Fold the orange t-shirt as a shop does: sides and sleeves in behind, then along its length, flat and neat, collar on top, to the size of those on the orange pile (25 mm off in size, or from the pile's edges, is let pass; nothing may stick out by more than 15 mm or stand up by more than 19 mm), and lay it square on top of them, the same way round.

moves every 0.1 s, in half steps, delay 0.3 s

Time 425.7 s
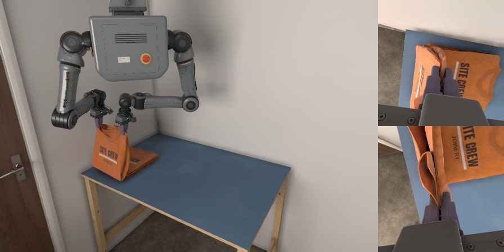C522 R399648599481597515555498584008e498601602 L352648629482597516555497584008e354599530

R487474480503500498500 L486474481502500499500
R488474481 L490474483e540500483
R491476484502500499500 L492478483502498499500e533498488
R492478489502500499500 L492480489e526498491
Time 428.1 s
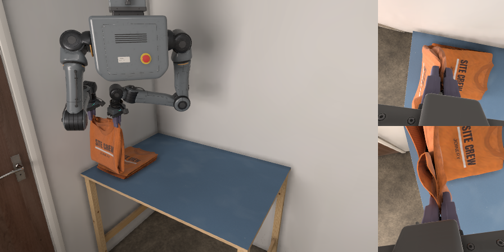C522 R394634591485597521555490583008e487601605 L347634622485597521555490583008e369599523

hold
hold
R500502500 L500504500502500499500
R500506500501498502500 L500506500
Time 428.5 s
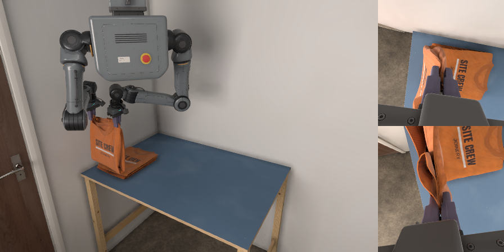C522 R394634591485597521555490583008e487601604 L347634622485597521555490583008e369599523

R500508500 L500508500
R501510502498500501500 L501510502498500501500
R501514502497500502500 L501514502
R502516503497500502500 L502514503497500502500
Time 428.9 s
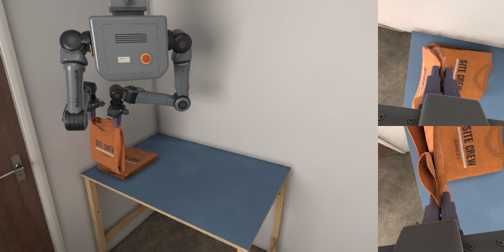C522 R394635592484596522554490584008e487601605 L347635622485596522555489583008e369598523

R504516505497500502500 L505516506
R505516506 L503516508497500502500
R506516508497500502500 L507516510
R507516512497500502500 L508518511497500502500
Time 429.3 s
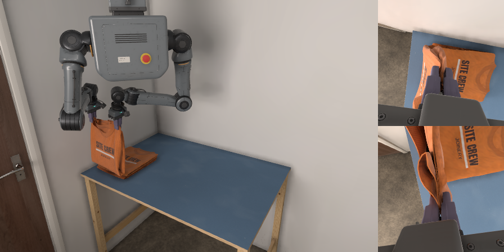C522 R395638592483597519554493584008e490601604 L348638623484597520555492583008e364598523

R510516513497500502500 L510516513
R509516516497500502500 L508516514497500502500
R509516516497500502500 L510516517
R512516519497500502500 L509516518497498502500
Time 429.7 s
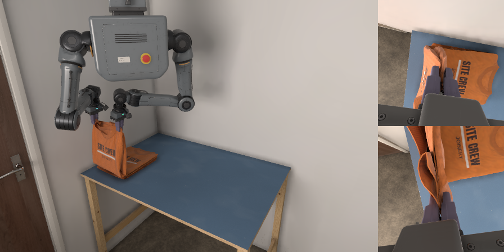C522 R397642595482597517554495584008e494601603 L350642625482597518555495583008e358599526

R514516522 L513516520497498502500
R514518522497500502500 L514518522497500502500
R515520524497500502500 L515518524
R518520524497500502500 L516518525496500501500
